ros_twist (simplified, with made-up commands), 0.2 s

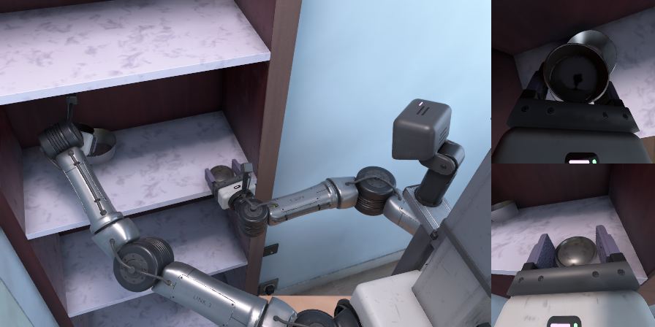R 550 288 22, 98 22 1, 22 -98 0, 70. L 669 642 98, 71 -7 -70, -32 -92 -23, 70. Base. Camera -239 496 915, 65 -23 -73, -27 -96 5

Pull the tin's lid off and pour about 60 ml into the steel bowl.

right_twist: {linear: {x: 0.003, y: 0.001, z: -0.004}, angular: {x: 0.00, y: 0.00, z: 0.00}}
right_gripper: {position: 0.059}
left_twist: {linear: {x: 0.036, y: 0.017, z: -0.010}, angular: {x: 0.34, y: 0.16, z: 0.20}}
left_gripper: {position: 0.060}
cmd_vel: {linear: {x: 0.000, y: 0.000}, angular: {z: 0.00}}
